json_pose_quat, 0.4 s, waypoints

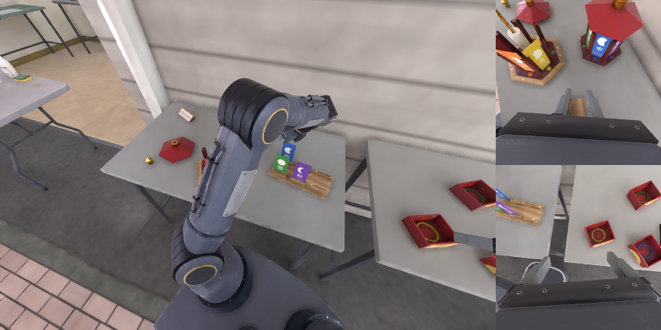R 409 -328 279, 46 21 -86, 41 -91 0, 110. L 547 232 184, 10 56 -82, 98 -18 -1, 27. Camera 36 41 674, 52 35 -78, 55 -84 0
{"right": {"position": [0.409, -0.328, 0.279], "rotation": [0.054, -0.944, -0.202, -0.254], "gripper": 0.110}, "left": {"position": [0.547, 0.232, 0.184], "rotation": [0.193, -0.733, -0.612, -0.226], "gripper": 0.027}}

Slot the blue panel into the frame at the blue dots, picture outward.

{"right": {"rotation": [0.054, -0.944, -0.203, -0.254]}, "left": {"position": [0.597, 0.169, 0.171], "rotation": [0.218, -0.653, -0.697, -0.200]}}
